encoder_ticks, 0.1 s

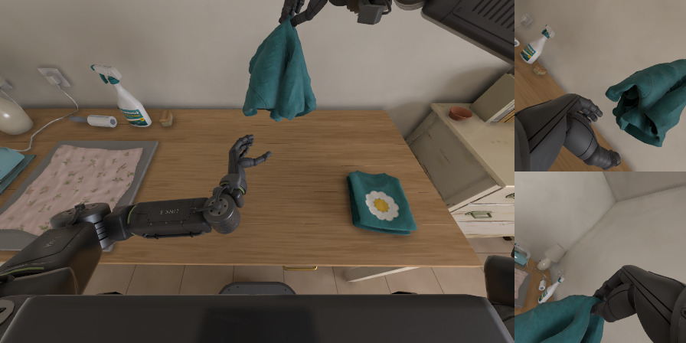R joints 111 49 -91 97 123 -26 -17, 577 -59 1282, 35 55 -76, 41 64 65, 0, tips 11 30 105, 18 43 106, 2 42 107, -10 38 103, -24 40 92. L joints 43 35 -83 130 -40 -75 172, 468 -4 1040, 62 -78 0, -78 -62 0, 60, tips 13 -3 104, 18 -75 105, 3 -76 105, -10 -76 102, -23 -78 91. Torso joints 744. Base. Head 0 54. Camera 127 -1 1404, 58 0 -81, 0 -100 0
3311,2600,1010,3149,3448,1747,1850,0,11,30,105,18,43,106,2,42,107,-10,38,103,-24,40,92,2536,2450,1109,3530,1589,1195,4005,60,13,-3,104,18,-75,105,3,-76,105,-10,-76,102,-23,-78,91,744,0,0,2048,2047,2667

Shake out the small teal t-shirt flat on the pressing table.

3312,2600,1010,3149,3448,1747,1850,0,18,68,83,15,21,94,5,28,99,-10,39,103,-23,40,92,2536,2451,1110,3533,1590,1193,4002,59,13,-3,104,18,-76,105,3,-76,105,-10,-76,102,-23,-78,91,744,0,0,2048,2047,2667
